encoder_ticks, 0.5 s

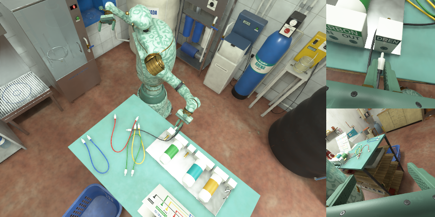R joints -7 50 46 132 -83 95 -50, 331 -286 242, 33 89 -31, 86 -41 -29, 110. L joints -31 1 106 119 -143 115 -80, -1 596 42, 55 33 -77, 50 -86 -1, 14. Torso joints 308. Base. Camera 354 1061 1186, -23 -47 -85, -95 29 9
1967,2618,2571,3546,1108,3133,1477,110,1695,2055,3254,3399,424,3358,1137,14,308,0,0,2048

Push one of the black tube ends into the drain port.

1966,2618,2570,3546,1107,3133,1477,110,1690,2059,3224,3404,433,3316,1183,0,309,0,0,2048
